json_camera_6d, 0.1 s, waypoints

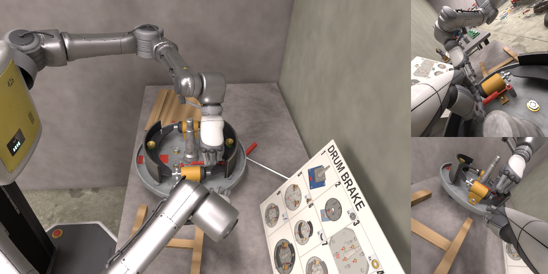R 18 242 830, 0 75 66, 12 -65 75, 39, tips 31 105 101, 29 155 105, 4 166 109, -19 156 105. L 6 75 939, 0 73 69, -7 -68 73, 0, tips 19 -43 119, 20 -56 119, 7 -47 75, -11 -44 66. Base. Camera 804, 0 -76 -65
{"right": {"position": [0.018, 0.242, 0.830], "rotation": [-0.993, -0.077, 0.086, 0.115, -0.653, 0.749], "gripper": 0.039, "thumb": [0.031, 0.105, 0.101], "index": [0.029, 0.155, 0.105], "middle": [0.004, 0.166, 0.109], "ring": [-0.019, 0.156, 0.105]}, "left": {"position": [0.006, 0.075, 0.939], "rotation": [-0.998, 0.044, -0.051, -0.068, -0.684, 0.726], "gripper": 0.000, "thumb": [0.019, -0.043, 0.119], "index": [0.020, -0.056, 0.119], "middle": [0.007, -0.047, 0.075], "ring": [-0.011, -0.044, 0.066]}, "base": [0.000, 0.000, 0.000]}

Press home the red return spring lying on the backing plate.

{"right": {"position": [0.019, 0.244, 0.830], "rotation": [-0.993, -0.081, 0.090, 0.121, -0.652, 0.748], "gripper": 0.038, "thumb": [0.031, 0.105, 0.101], "index": [0.029, 0.155, 0.105], "middle": [0.004, 0.163, 0.112], "ring": [-0.019, 0.156, 0.106]}, "left": {"position": [0.004, 0.085, 0.950], "rotation": [-0.997, 0.043, -0.058, -0.072, -0.683, 0.727], "gripper": 0.000, "thumb": [0.021, -0.067, 0.109], "index": [0.024, -0.038, 0.108], "middle": [0.007, -0.047, 0.072], "ring": [-0.011, -0.044, 0.065]}, "base": [0.001, 0.000, 0.000]}
